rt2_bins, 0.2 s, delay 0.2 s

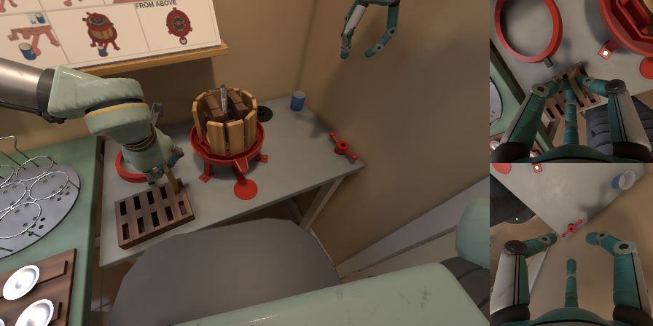R 545 -368 328, 0 0 -100, 47 -88 0, 53, tips 0 -34 146, 30 17 146, -30 17 147. L 437 129 131, 31 6 -95, 25 -97 3, 4, tips 0 18 145, 5 -4 145, -5 -4 145. Base. Head -11 51. Camera 100 -15 522, 61 -12 -78, -19 -98 0

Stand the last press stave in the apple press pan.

0 128 128 128 128 128 128 161 128 128 128 128 128 128 128 128 128 128 128 139 128 128 128 193 128 128 128 128 128 128 128 128 128 128 128 128 128 128
